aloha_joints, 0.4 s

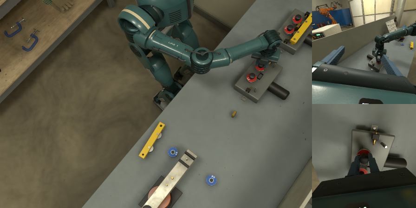R joints 89 -5 -94 56 -89 86 -50, 519 67 88, 0 0 -100, 94 35 0, 25. L joints 31 37 34 118 -87 91 -36, 428 323 375, 69 -71 -15, -71 -61 -34, 110. Torso joints 400. Base. Camera 699 -694 1438, -31 22 -93, 77 63 -11
[0.537, 0.647, 0.588, 2.067, -1.512, 1.596, -0.634, 1.00, 1.551, -0.080, -1.645, 0.986, -1.548, 1.503, -0.865, 0.23, 0.400, 0.000, 0.000, 0.000]

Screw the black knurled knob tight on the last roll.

[0.538, 0.647, 0.587, 2.068, -1.512, 1.596, -0.633, 1.00, 1.552, -0.085, -1.650, 0.972, -1.538, 1.509, 0.087, 0.14, 0.400, 0.000, 0.000, 0.000]
